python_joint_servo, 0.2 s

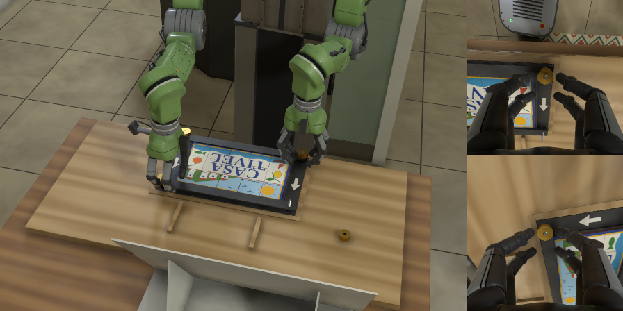R joints -16 3 38 63 131 132 -32, 517 -76 55, 0 0 -100, -100 2 0, 32, tips 19 -24 147, 18 24 147, -18 23 147, -18 -23 146. L joints -3 -26 26 115 117 151 38, 335 182 56, 0 0 -100, -13 99 0, 31, tips 19 24 146, 18 -24 147, -18 -23 146, -18 23 146. Torso joints 808. Base. Camera 1394 403 1004, -70 -26 -66, -35 94 1
right.servo_j([-0.273, 0.056, 0.669, 1.101, 2.293, 2.307, -0.551])
right.gripper.move(0.032)
right.move_thumb(0.019, -0.024, 0.147)
right.move_index(0.018, 0.024, 0.147)
right.move_middle(-0.018, 0.023, 0.147)
right.move_ring(-0.018, -0.023, 0.146)
left.servo_j([-0.060, -0.457, 0.448, 2.004, 2.043, 2.642, 0.662])
left.gripper.move(0.031)
left.move_thumb(0.019, 0.024, 0.146)
left.move_index(0.018, -0.024, 0.147)
left.move_middle(-0.018, -0.023, 0.146)
left.move_ring(-0.018, 0.023, 0.146)
torso.move(0.808)
base.move(0.000, 0.000, 0.000)

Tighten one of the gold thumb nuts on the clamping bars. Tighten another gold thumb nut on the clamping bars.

right.servo_j([-0.269, -0.035, 0.809, 1.035, 2.325, 2.271, -1.026])
right.move_index(0.018, 0.025, 0.147)
right.move_ring(-0.018, -0.023, 0.147)
left.servo_j([-0.031, -0.418, 0.362, 2.067, 2.006, 2.686, 1.092])
left.gripper.move(0.032)
left.move_ring(-0.018, 0.023, 0.147)
torso.move(0.807)
